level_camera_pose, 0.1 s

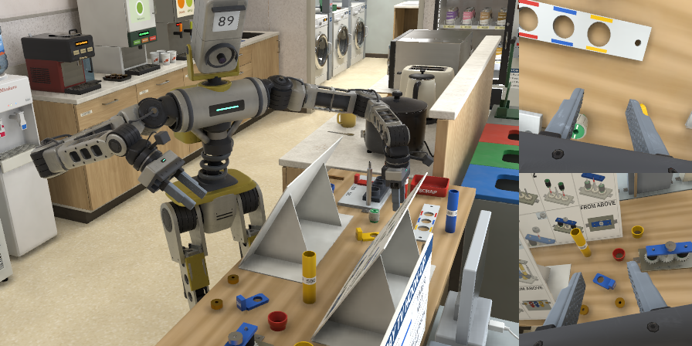R -163 515 1151, 76 60 -26, -32 0 -95, 51. L 388 715 1513, 7 100 -3, -44 0 -90, 51. Base. Camera 804, -1 37 93, 100 4 0
R459629538576560474468500405051 L597679628507600497456500410051 B500500500

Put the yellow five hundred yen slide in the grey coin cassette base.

L587679623504600500480500402051
